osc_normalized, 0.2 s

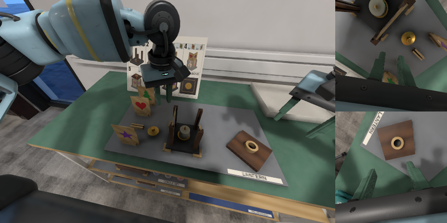R 454 -282 177, 0 0 -100, 68 73 0, 60. L 508 77 161, 0 0 -100, -49 87 0, 24. Base. Head 10 46. Camera 223 14 410, 68 12 -73, 17 -99 0

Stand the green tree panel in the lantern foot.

[0.000, 0.000, 0.000, 0.000, 0.000, 0.000, -0.09, 0.109, 0.086, -0.007, -0.002, 0.001, 0.226, 0.56, 0.000, 0.000, 0.000, 0.000, 0.000]
